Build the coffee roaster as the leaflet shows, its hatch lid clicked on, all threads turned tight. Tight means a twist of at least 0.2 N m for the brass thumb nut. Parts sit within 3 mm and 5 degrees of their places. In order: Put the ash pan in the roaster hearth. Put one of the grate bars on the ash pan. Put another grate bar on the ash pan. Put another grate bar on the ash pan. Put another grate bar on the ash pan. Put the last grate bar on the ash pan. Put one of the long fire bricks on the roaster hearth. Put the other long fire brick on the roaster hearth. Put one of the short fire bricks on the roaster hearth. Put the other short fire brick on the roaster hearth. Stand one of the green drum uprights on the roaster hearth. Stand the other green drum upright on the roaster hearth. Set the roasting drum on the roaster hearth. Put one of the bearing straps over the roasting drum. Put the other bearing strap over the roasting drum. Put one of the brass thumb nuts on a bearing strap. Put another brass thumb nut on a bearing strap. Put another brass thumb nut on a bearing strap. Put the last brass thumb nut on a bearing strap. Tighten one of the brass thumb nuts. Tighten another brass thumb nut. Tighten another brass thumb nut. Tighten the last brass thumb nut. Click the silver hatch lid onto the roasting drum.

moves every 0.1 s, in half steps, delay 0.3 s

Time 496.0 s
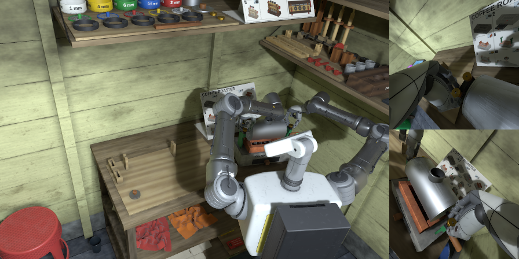C535 R655747619500600500432500573021t515530635i526565636m507568636r489543571e721698527 L586747602500600500597500475022t515471634i525432635m507434636r489456571e547676535

Rt501512497i499496499r500500497 Lt501488497i499504499m500506498r500500497
R498498499501508498500t501511497r500500497 L500498497500510500500t501490498i499505499
R498498499501544498500t501511497r500500497 L500498497500548500500t501491498r500500497e466482496
R498498496500582500500t501512497r500501497 L497498498501584498500t501491498r500500497
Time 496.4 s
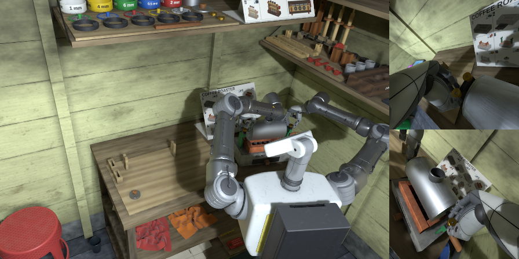C535 R655747619500600500432500573019t515532634i526566635m506568636r489543568e721698527 L586747602500600500597500475020t515469634i525432635m507434635r489456571e547676535

R496498495500598500500t501514496i499495498r500501497 L495498497501600498500t501490498r500500497
R494498498501602498500t501514496i499494498m500493497r500501497 L495498497500606500500t501488497i499506498m499506497r500500497e399490488
R496498499501604498500t501515496i499493498m500492497r500501497 L498498496500608500500t501487496m499507497r500499497
R497498498501604498500t501515496i499493498 L498498496500610497500t501486496i499507498r500499497e394514484
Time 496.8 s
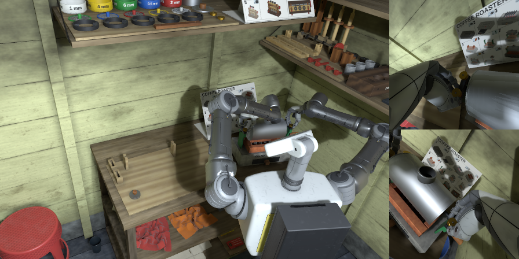C535 R655747618500600499466501594019t516532634i526566636m506568636r489544564e721697527 L586747602500600500578500437019t515469634i525433635m507435636r489456567e533671533

R497498498501604498500t501515496r500501498 L498498496500610497500t501487496r500499497
R497496498501598498500t501515496r500501499 L498498496501600498500t501487497
R498496496500560497500t501515496 L497496498502562497500t500487497r500499498e454518492
R498496496500522497500t500515496r500501500 Lt500487497
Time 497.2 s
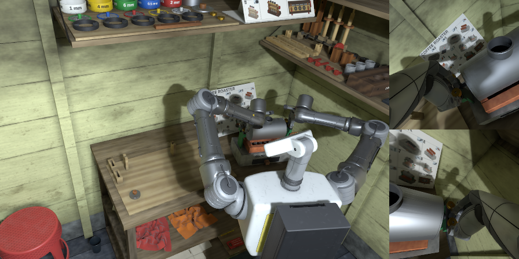C535 R655747619499600500542500591018t516532634i526566635m506568635r489545561e710697537 L586747602499600499508500400018t516468634i525433635m506435635r489455563e511672530

Rt500515496 L501496496500504497500t500489497i499506498m500506497r500498499
Rt500515496 Lt500491498m500505498
Rt500515496 L500498497500500500500t500492498i499505499
Rt500515496 Lt500492498
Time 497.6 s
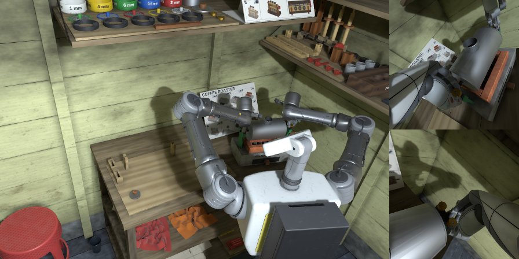C535 R655747619500600501572499569018t516532634i526566635m506568635r489546560e704698541 L586747602500600501470501404018t515468634i525433635m506435635r489454560e505674528

Rt500515496 Lt500491498
R498496496t500515496 Lt500491497
R496494495t500515496 Lt500491497
Rt500515496 Lt499491497
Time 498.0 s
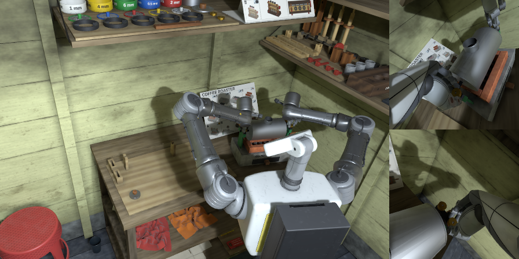C535 R655747619500600500572499569018t516533634i526566635m506568635r489547560e704698541 L586747602500600500470500404019t515468634i525433636m506435635r489453560e505674528

Rt500514496 Lt499491498
Rt500514496 Lt499491498
Rt500514496 Lt499491498
R498494496500498500500t500509497i499496498m500495498 Lt499494499i500503499m500503499
R498494496500494500500t500502500i500499500m500499500 L498496496500496500500t500499500i500501500m500501500
R498494496500478500500t500499500i500501500m500501500 L498496496500476500500t500501500i500499500m500499500
R498494496500442500500 L499498494500438500500
R499496494499412502500t500499500i500501500m500501500e559500458 L501498496500408500500t500501500i500499500m500499500e578486518
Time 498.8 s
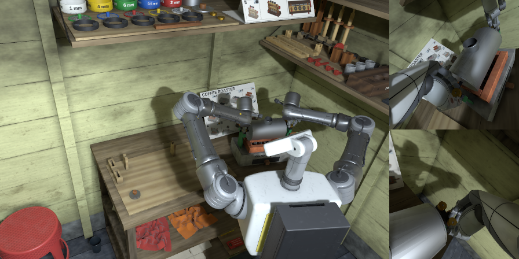C535 R654747619500600500571500571019t516532634i526567635m506569636r489547560e705698541 L586747602500600500471500404020t515469634i526432636m506434636r489453560e505674529

R502498497499400502500i500501500 L502498497500396500500i500499500
R502500497502398501500t499496500i500503500m500504500 L501498498499394502500t500503500i500497500m500498499e608492519
R500498497502398501500i499505499m500504499r500498504 L497498498499394502500m500498499
R497498498499400502500t500498499r500497507 L497498498500394503500t500501500m500498499
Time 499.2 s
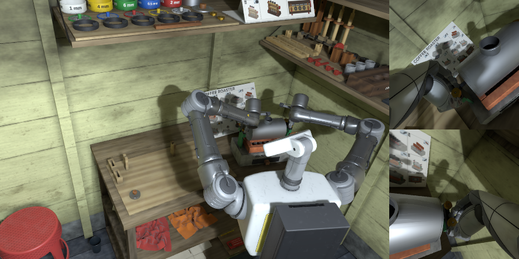C535 R654746618501600499521501598023t515531635i526569636m506570636r489547560e716697532 L586747602501600500530500405023t515471634i525431636m506431637r489453560e519671531

R497498498499402502500i500502500m500500499r500497507 L497498498500396503500t500499500i500498500m500497500r500502504e612528515
R498498499500414503500t500501500r500499506 L497498498499410502500m500497500r500501505
R498496499502452504500r500500504 L498498496499448502500r500501506
Rr500500503 Lr500501506
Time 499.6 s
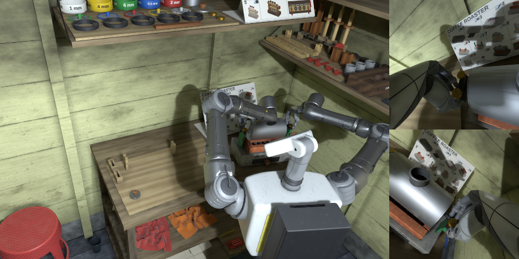C535 R654747618501600499457501590030t515528634i525574635m506574635r489544565e721697527 L586747602501600500584499446028t515473634i525428636m506429635r489453560e535672534

R496496495500498500500m501500500r500500502 L496496495r500501505
Lm501500500r500502504
hold
hold
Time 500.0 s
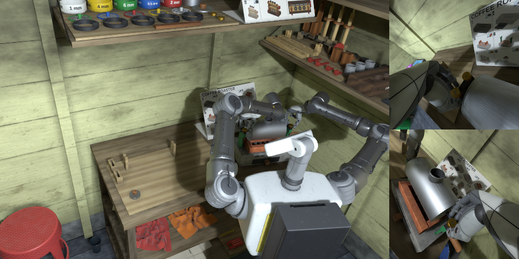C535 R654746618500600500431500573028t515528635i526573636m506573635r489543571e721698527 L586747602501600500597499475028t515472634i525427636m506427635r489455569e547675535

Lr500500501
R498500499
R498500499i499500500
hold
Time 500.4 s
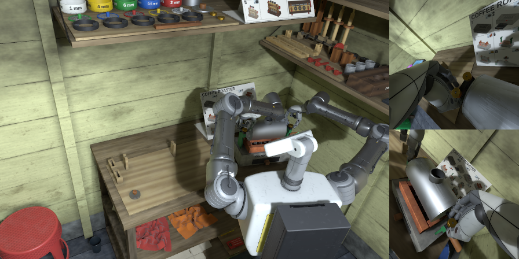C535 R654746618500600500431500573028t515529635i526573636m507573635r489544571e721698527 L586747602501600500597500475028t515472634i525427636m507427635r489457571e547675535

R500498497
hold
Rt500502500i501499500 Lt500499500i500502500m500501500
Rt501505500i501495500m500496501 Lt501496500i500505500m500504500
Rt501506500i501494500 Lt501495500i500506500m500505500
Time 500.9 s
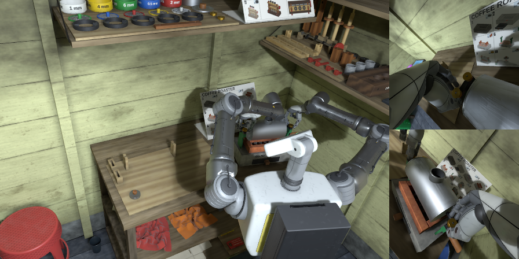C535 R655747619500600500431500573028t515528635i525573636m507573635r489544571e721698527 L586747602501600500597500475028t515472634i525427636m507427635r489457571e547675535

Rt500501500i500494500m500495500 Lt501495500i500506500m500505500
Ri500494500m500494500 Lt500501500i500501500m500505500
Ri500494499m500498499 Lt500501500i500501499m500505500
Rt501505499i499498499 Lm500506500
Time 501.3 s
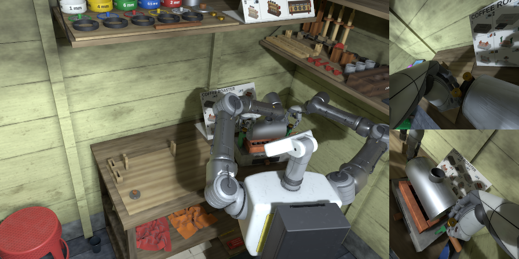C535 R655747618500600500431500573022t515531635i526568636m507570636r489544571e721698527 L586747602501600500597500475022t515469634i526431636m507431635r489457571e547675535

Rt501512497i499498499m499497498r500500499 Lt501492498i500505499m500501499r500500499
Rt502515496i499497499m499495498r500500497 Lt501487497i499507499m499502498r500500497
Rt501513497 Lt501488497i499506499
R497496498500502500500t501512497r500500497 Lt501488497i499507498m499504498r500500497
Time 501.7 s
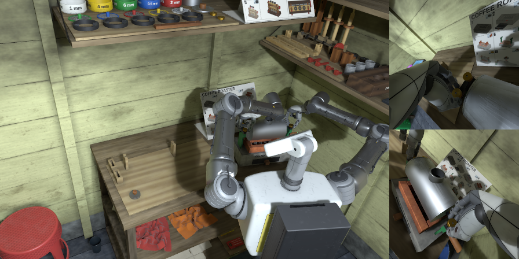C535 R655747619500600500431500573020t515530635i526565635m507568635r489544571e721698527 L586747602500600500597500475021t515471635i526432635m507435636r489457571e547675535

R498498499500530500500t501511497i499495498r500500497 L497498498500530500500t501489497r500500497
R498498499500570500500t501511497r500500497 L497498498500570500500t501489498r500500497
R496498495501594498500t501512497m500494498r500500497e491490506 L497498498501594498500t501488497i498507498r500500497e416476490
R495498497501602498500t501514497r500501497 L497498498501604498500t501487497i498508498r500499497
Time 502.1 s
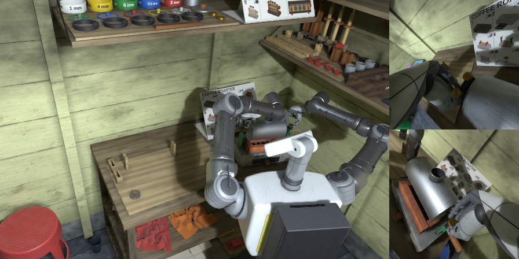C535 R655747618500600500432500573019t515532634i526565636m506568635r489544568e721698527 L586747602500600500597500475019t515468634i526433636m506434635r489457568e547675535

R495498497500604500500t501515496i499494498m500493497r500501497 L497498498501606498500t501485496i498509497m500505498r500499497
R496498499500604500500t501515496i498493498m500492497r500501497 L498498496501606498500t501485496r500499497e397508487
R497498498501604498500t501514496 L498498496501606498500t501485496r500499497
R497496498501606498500t501514496r500501498e419498560 L498498496501606498500t501485496i498510497e411524484
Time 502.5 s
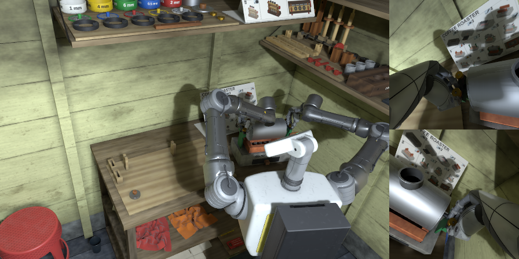C535 R655747618500600500487500599018t516533634i526565635m507568635r489544564e720697528 L586747602500600500564500423018t516468634i526433636m506434635r489456565e530671533

R497496498500578497500t500514496 L497498498501578498500t501486496r500499499
R498496496500536497500t500514496r500502499 L498498496501536498500t501486496r500499499
Rt500514496 Lt501486496
Rt500514496 L502498497t500488496i498509497m501504498
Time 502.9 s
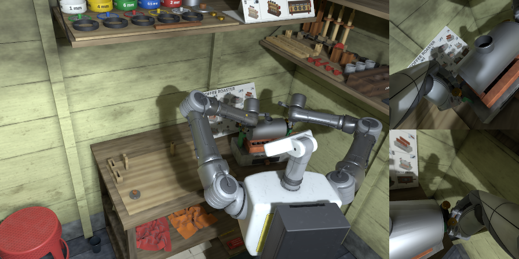C535 R654747619499600501567500574018t516533634i525565635m507569635r489545561e705696540 L586747602499600500483500401018t516467634i526433636m506434635r489455561e507673529

Rt500510497i499495498m500494498 Lt500490498i499508498m501503499
Rt499510497 Lt500490497
Rt499510497 Lt500490498
Rt499510498 L499496494t500490497
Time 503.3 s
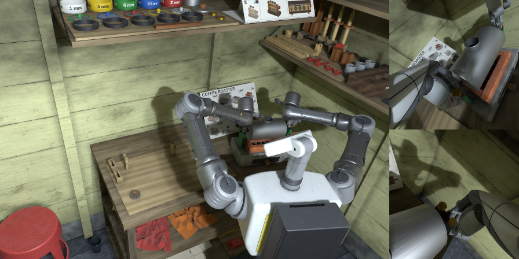C535 R655747619499600500573500569018t516533634i525566635m507569635r489547560e704696541 L586747602500600500475500403018t516467634i526433636m506434635r489454560e506674529

Rt499510498 Lt500490497
Rt499510497 L499498494t500490497
Rt499510497 Lt500490497
Rt499510497 Lt500490498
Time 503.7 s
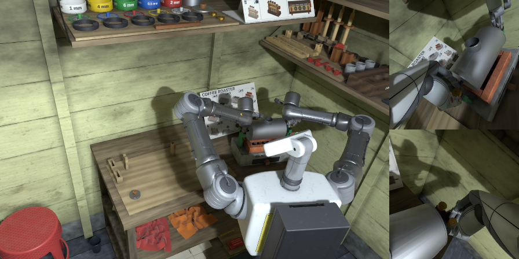C535 R655747619500600500573500569019t516533635i525566635m507569636r489547560e704696541 L586747602500600500475500403018t516468634i527433636m507434635r489454560e506674529

Rt499507498i500496499m500495498 Lt500493498i498506498m500502499
R498496496500496500500t500502500i500499500m500499500 L498496496500496500500t500498500i500502500m500501500
R498496496500484500500t500499500i500501500m500501500 L498496496500484500500t500501500i500499500m500499500
R498496496500448500500 L498498496500448500500
R500498497500414500500t500499500i500501500m500501500 L500498497498414499500t500501500i500499500m500499500e572484516
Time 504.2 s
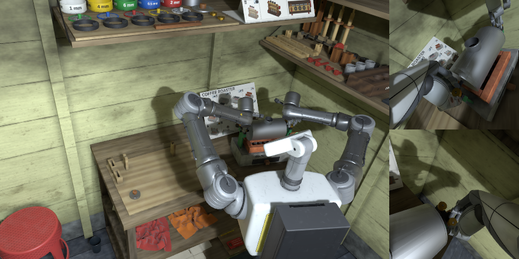C535 R655747619500600500572500569019t516532634i526566635m507569636r489547560e704696541 L586747602500600500475500403019t515468634i526433636m507434635r489454560e506674529

R503498495500402500500t500499500i500501500m500501500 L502498497500400500500i500499500m500499500
R502498497502398501500t500497500i500503500m500504500e554500455 L502498497502398501500t499503500i500497500m500497500
R500498497502396501500t499496500i499504500m500504500 L498498499500396503500t499504499i500495499m500497499
R498498496500398500500t500497500i499504500r500499501 L497498498499396502500t500502500i500497500e612514517
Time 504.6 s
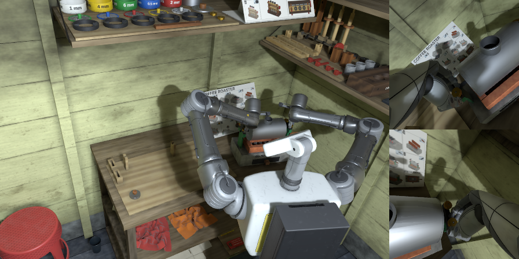C535 R654747618501600499526500597023t515531635i526568636m507571636r489547560e715697533 L586747601501600500529499404023t515470634i527431636m507431636r489454560e518671531

R498498499499402502500t500499500m500500499r500498505 L497498498499400502500i499497500m500498500r500501504
R498496499500408503500i500501500r500498506 L498498496499408502500i499500500m500499500r500501506
R497496500502442504500 L498500496499442502500r500501506
R496496499500480503500r500499503 Lr500501506
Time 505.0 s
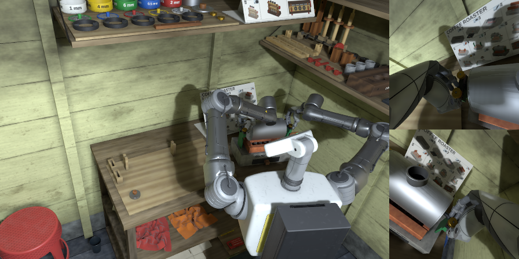C535 R655747618502600499460501592029t515527635i525572636m507573636r489546561e721696527 L586747602501600500583499444029t515473634i527426636m507428635r489454560e534671534

Rt500501500r500499504 Lr500501505
Rr500499504 Lr500501504
hold
Ri501500500 L500498497500498500500
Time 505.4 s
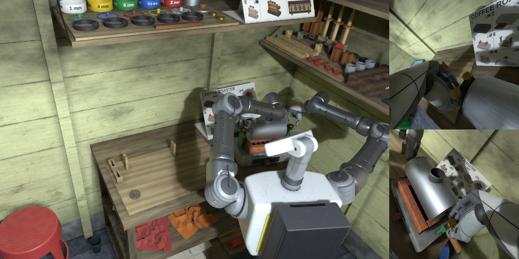C535 R654747619500600500431500573030t515527635i525573636m507573635r489544567e721697527 L586747602501600500597499475029t515472634i526427636m507427635r489456568e546676535

Re495512507 Lr500500501
Re499536509 Le510502500
R498498496e499554512
Re495558514
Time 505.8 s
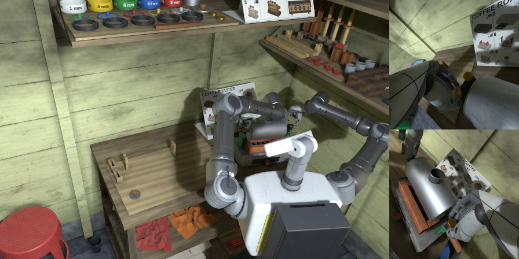C535 R655747619500600500432500573029t515528635i526573636m507573635r489544570e721698527 L586747601500600500597500476029t515472634i526427636m507427635r489456571e547676535

Re492562514
Ri500501500e489564516
Re483564517
Re481566516 Le505510503
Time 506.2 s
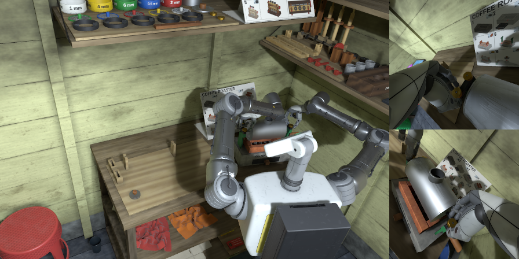C535 R655747619500600500432500573029t515528635i526572636m507573635r489544570e722709529 L586747601500600500597500476029t515472634i526427636m507427635r489456571e547675535

hold
R500502497e489528509
Rr500500501e490512508
hold
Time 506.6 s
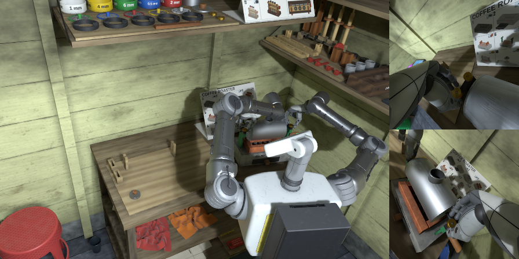C535 R655747618499600500432500573029t515528635i526573635m507573635r489544570e720721531 L586747601500600500597500476029t515472634i526427636m507427635r489456571e547675535

hold
Rt500502500i500499500 Lt500498500i500502500m500501500
Rt501506500i500495500m500497501 L498498499t501495500i500506500m500504500
Ri500495500m500496501 Lt501494500i500507500m500505500
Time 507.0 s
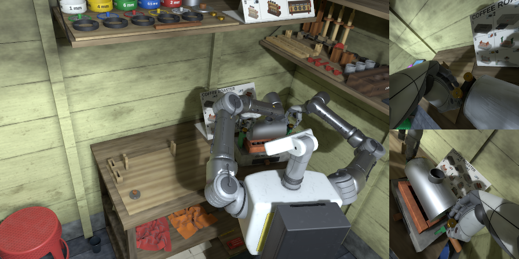C535 R655747619500600500432500573029t515528635i526573636m507573635r489544571e719722531 L586747601500600500597500476029t515472634i526427636m507427635r489456571e547675535

Rt500501499i500494500m500495500 Lt501495500i500507500m500505500
Ri500494500m500494500 Lt500501500i500502499m500505500
Ri500494500m500494500 Lm500505500
Ri500494500m500500499 Lt500500499m500505500
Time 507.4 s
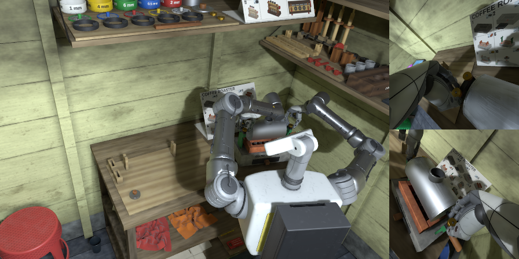C535 R655747618500600500432500573022t515531635i526568636m507570636r489544571e719722531 L586747601500600500597500476021t515469635i526431636m507432635r489456571e547675535

Rt500501500i500494500m500501499 Lt501493498i499504499m500501499
Rt501506499i499498499m500496498 Lt501488497i499506499m500501498r500500498
Rt501511498i498496498m500493498r500500497 Lt501488497m499502498r500500497
Rt501510498i498497498 L498498496500502500500t501488497m499504498r500500497
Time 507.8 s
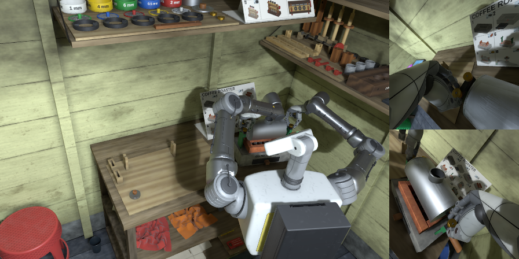C535 R655747619500600500431500573021t515529634i526563636m507568635r489544571e719722531 L586747601500600500597500476020t515470634i526432635m507435636r489456571e547675535

R500498497500530500500t501510497i499495498r500500497 L497498498500532500500t501488497i499507498r500500497
R498498496500574500500t501510497r500500497 L497498498500576500500t501488497r500500497
R496496495500598500500t501511497m499493498r500500497 L495496497501600498500t501486497i499508498r500500497e408476489
R495496497501604498500t501512497i499494498r500500497 L495498497501608498500t501485497i498508498m500504499r500500497
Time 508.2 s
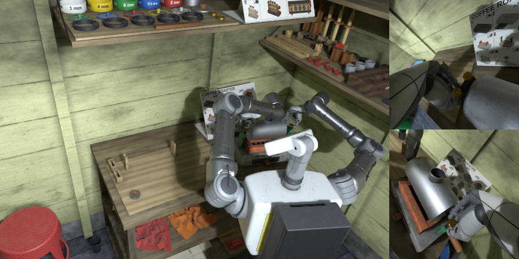C535 R655747619500600500438500579018t515530634i525563636m507567635r489544568e719722530 L586747602500600500594500466018t515469634i526433636m506436634r489456568e545674535

R497498498501604498500t501514496m499492497r500501497 L498498496501608498500t501484496i498509497r500499497
R497498498500604500500t501514497i498493498r500501497 L500498497501608498500t501485496i498510497m500505498r500499497e395510486
R497498498500604500500t501514497m500491497r500501497 L500498497501608498500t501485496r500499497
R495496497500604497500t501513497r500501497e423470554 L499498494501608498500t501485496
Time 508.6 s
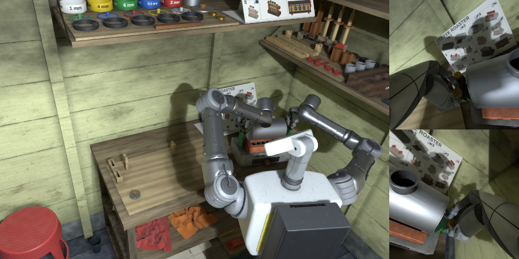C535 R655747619500600500509500600018t515531634i526563635m507567636r489544565e715723534 L586747602500600500544500410018t516467634i526432636m506435635r489456564e523670532

R495496497500574497500t501513496e446454538 L498498496501576498500t500485496r500499498
R498496496500532497500t501514496r500501498 L498496496500534497500t500486496
Rt500513496i499493497r500501499 Lt500486496r500499499
Rt500513496 Lt500486496
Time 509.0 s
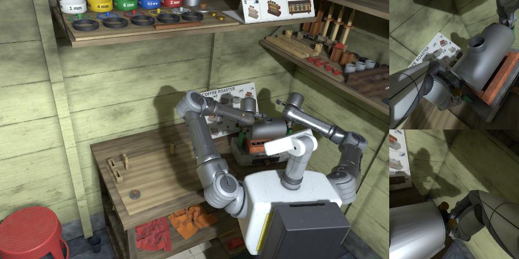C535 R654747619499600501568500573018t515531634i525563636m507567636r489545561e704722542 L586747602499600501478500402017t516467634i526432636m506435635r489455561e508673529

Rt500512497i499494498m499492497 Lt500486496
R498496496500498500500t500506498i499497499m500496498e500492500 L499498494501498498500t500493498i499505498m500503499
R498496496500494500500t500501500i500500501m501500500e504488498 L501498496500494500500t500499500i500501500m500501500
R501498496500470500500t500499500i500501500m500501500e526476487 L501498496500470500500t500501500i500499500m500499500
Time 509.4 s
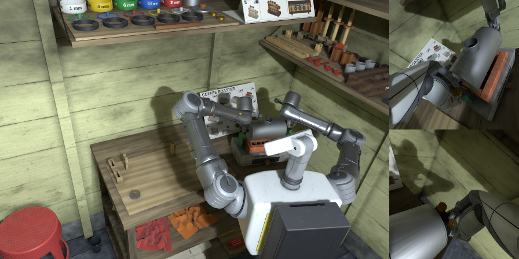C535 R655747619500600500573500568018t515531634i526563635m507567636r489546560e702718544 L586747602500600500471500404017t516467634i526432636m506435635r489454560e505674528

R501498496500432500500m500501500 L500498497500432500500
R502498494499408502500t500499500i499500499m500501500 L502498497500404500500t500501500i500499500m500499500e583484521
R502498497499398502500t500499500i499500500m500501500e561506455 L504498498499394502500t500501500i500499500m500499500
R501498498499396502500t499496500i499503499m500505500r500499501 L501498498500392503500t499504500i500495500m500496500r500501501
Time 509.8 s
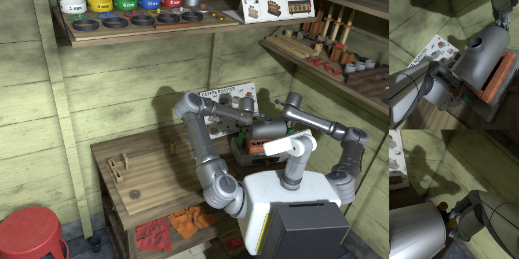C535 R654747619501600500553499585022t515529634i526565636m507568636r489546560e709714540 L586747602501600500495500400021t515469635i527431636m506433635r489454560e510673530

R500498497500396503500i500506499r500498505 L497500498500394503500m500495499r500502505e614508519
R497498498502398501500t500498500i500507498r500497507 L497498498499394502500t500502499i499497499r500503507
R497496498502398501500t500501500i500505499r500498508 L497496498499394502500m500498500r500502507
R498496499500420503500t500502500i500501500m500502500r500499506 L498498496500418503500i499501499r500501506
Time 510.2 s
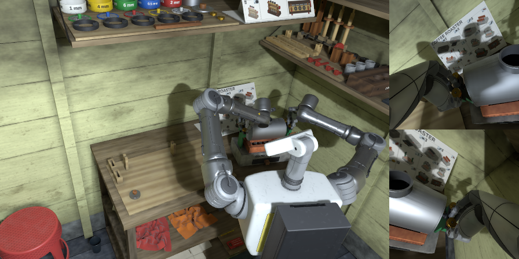C535 R655747619501600499480501598028t515526634i525570636m507572636r489545561e720714530 L586747602501600500568499427028t515472635i527427636m506429635r489455562e531670533

R497496500500462503500t500502500r500500504 L498500496500460503500t500499500i500501500r500500504
Rm499501500
Rt500501500
Rr500500501
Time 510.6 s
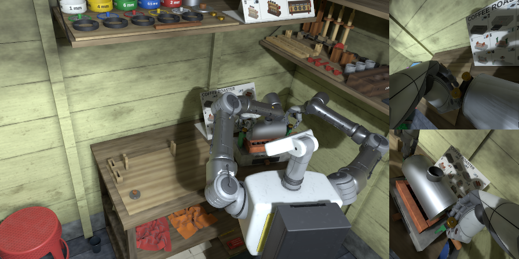C535 R655747619501600500431500573030t515527634i525574635m507573635r489543570e721713530 L587747602501600500597499475029t515472634i526427635m506427635r489457570e546675535

hold
hold
L500498500r500500501
L498498499
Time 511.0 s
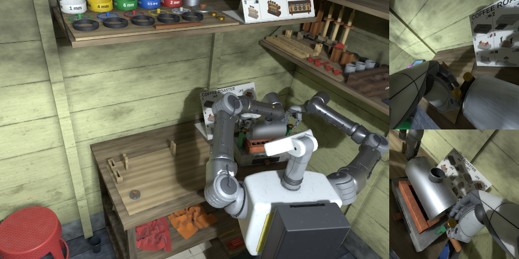C535 R655747619500600500431500573029t515528634i525573635m506573635r489543571e721713529 L586747601500600500597500475028t515471634i526427635m506427635r489457571e547675535

hold
hold
hold
Rt500503500i500498500m501497500 Lt500497500i500503500m500503500
Rt501504500i500496500m501495500 Lt501496500i500505500m500505500
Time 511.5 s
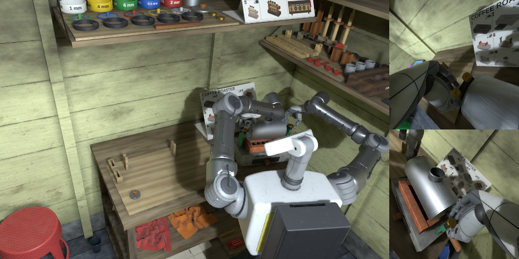C535 R655747619500600500432500573029t515528634i525573635m506573635r489543571e721713530 L586747602500600500597500475028t515472634i526427635m506427635r489457572e547676536

R498498496t501504500 Lt501496500
Rt500499500i500496500m500495500 L498498496t500499500i500505500m500505500
Ri500496500m500495500 Lt500501500i500505500m500505500
Ri500496500m499500500 Lt500494499i499503499m500503499r500500499
Ri500495500 Lt502481494i498507497m500506496r500500497
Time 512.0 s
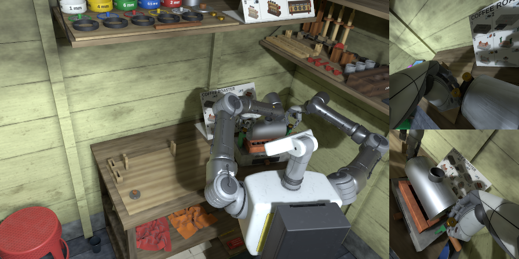C535 R655747618500600500432500573022t515531634i525570635m507569636r489543571e721713529 L586747602500600500597500475021t515469634i526432636m506432636r489457572e547676536

Ri500498500 Lt503469489i498511495m500510494
Rt501511498i499496499m500493498r500500499 Lt503469488i498513495m500512494r500500497
Rt502519495i499492497m500489496r500500497 Lt503471489i498515495m500513495r500500497
Rt501514496i499494497m500491497 Lt503471489r500500497
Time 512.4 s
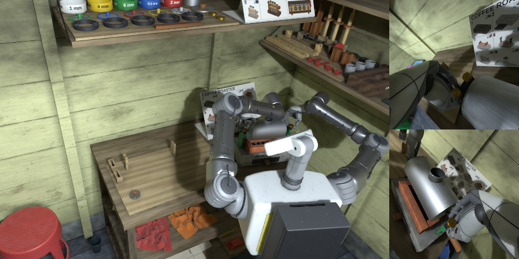C535 R655747619500600500431500573023t515529634i526566636m506569636r489543571e721713529 L586747602500600500597500475018t516467634i526433635m506433635r489457569e547676536

Rt501516495i499492497m500491496r500500497 Lt503471489m499513494r500500497
R500496497500512500500t501518494i498491497m500490496r500500497 L497498498500510500500t503471489r500499497e500498500
R500496497500532500500t501520494i498490497m500489496r500500497 L498498496500530500500t503471489r500499497e482488497
R498496496502544501500t501519494r500500497 L498496496500544500500t503471488r500499497
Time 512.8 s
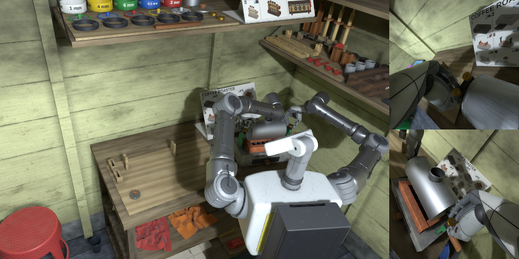C535 R655747619500600500432500573018t516532634i526566635m507566635r489543568e721713529 L586747602500600500597500475017t516466634i527434635m507434635r489457566e547676535

R495496497502550501500t501521493i498489496m499488495r500501497 L498498496500548500500t503471488r500499497
R497498498500550500500t502524492i497487496m499487494r500501497 L497498498501548498500t503471488
R498498496500550500500t502527490i497486495m499486493r500501497 L497496498501548498500t503472489r500499499
R498496496501550498500t503528489m499485493 L497496498500550500500t503472489r500498499
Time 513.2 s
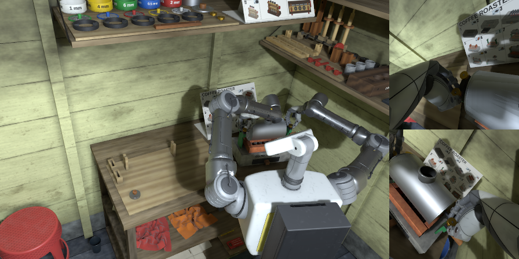C535 R655747619500600500456500590017t516532634i526566635m507566635r489543565e722713528 L586747602500600500586500449016t516466634i527434635m506434635r489455562e540672534

R497496498500550497500t503528489r500501498 L500498497500550500500t503472489e457496495
R497496498500550500500t502528489 L498498496501548498500t503472489
R497496498500550500500t502528489r500502499 L498498496500548497500t502472489
R497496498500540500500t502528489i498485494 L497496498498538499500t502472489
